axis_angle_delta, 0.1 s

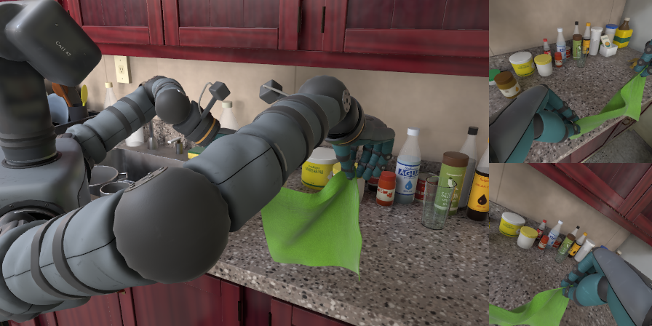R 549 -90 1211, 24 28 -93, 84 43 34, 0, tips 13 39 125, 22 48 125, 4 49 126, -12 46 122, -27 49 110. L 431 23 1149, 32 -48 -82, -83 -55 0, 0, tips 15 -36 126, 21 -51 126, 4 -50 127, -13 -47 122, -28 -49 110. Camera 207 -602 1448, 27 89 -36, 96 -29 0

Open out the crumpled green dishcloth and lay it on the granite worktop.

right position: -1.3 -0.9 -1.4; rotation: 0.35 0.67 0.65 1.5; thumb: 0.3 1.0 -0.3; index: -0.1 -0.4 -0.2; middle: 0.0 -0.3 -0.2; ring: 0.0 0.1 0.0; little: 0.0 0.0 0.0
left position: -2.0 0.1 0.6; rotation: 1.00 -0.01 0.00 9.3; thumb: 0.1 -1.3 -0.4; index: -0.1 0.5 -0.2; middle: 0.0 0.5 -0.3; ring: 0.0 -0.1 0.0; little: 0.0 0.0 0.0
